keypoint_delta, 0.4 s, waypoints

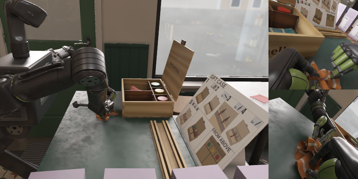R -140 527 905, 2 94 35, 6 -35 93, 0, tips 15 36 124, 16 57 125, 6 44 75, -10 41 66, -21 39 60. L -138 506 994, -14 50 -85, -99 0 17, 0, tips 11 -37 125, 19 -51 126, 6 -45 62, -10 -43 56, -22 -42 51. Base. Camera 1347, 1 38 92, 100 -4 0

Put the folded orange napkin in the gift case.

R500502500500501494500498503t499495501i500500500m500499500r500500500l500500499 L500499500500500501500500501t506479492i501518492m500500500r500500500l501501500 B500500500
